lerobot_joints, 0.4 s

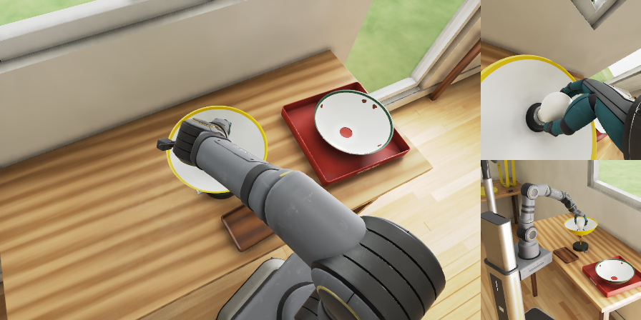R joints -1 4 -5 115 -42 49 86, 456 -112 200, 0 1 -100, 43 -90 -1, 51, tips 13 8 104, 20 72 105, 5 72 105. Torso joints 534. Base. Camera 180 107 797, 32 -34 -88, -71 -70 1
{"j1.pos": -0.7, "j2.pos": 4.3, "j3.pos": -5.0, "j4.pos": 115.4, "j5.pos": -42.5, "j6.pos": 48.7, "j7.pos": 86.1, "grip.pos": 63, "thumb_x.pos": 12.5, "thumb_y.pos": 8.4, "thumb_z.pos": 104.3, "index_x.pos": 20.4, "index_y.pos": 72.0, "index_z.pos": 105.2, "middle_x.pos": 5.2, "middle_y.pos": 71.6, "middle_z.pos": 105.3, "t1.pos": 533.9, "forward.pos": 0.0, "left.pos": 0.0, "turn_left.pos": 0.0}

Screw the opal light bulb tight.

{"j1.pos": -3.5, "j2.pos": 26.4, "j3.pos": -7.7, "j4.pos": 85.9, "j5.pos": -27.9, "j6.pos": 88.5, "j7.pos": 126.4, "grip.pos": 44, "thumb_x.pos": 14.3, "thumb_y.pos": 27.8, "thumb_z.pos": 101.6, "index_x.pos": 19.1, "index_y.pos": 61.1, "index_z.pos": 104.5, "middle_x.pos": 5.2, "middle_y.pos": 60.8, "middle_z.pos": 103.0, "t1.pos": 534.0, "forward.pos": 0.0, "left.pos": 0.0, "turn_left.pos": 0.0}
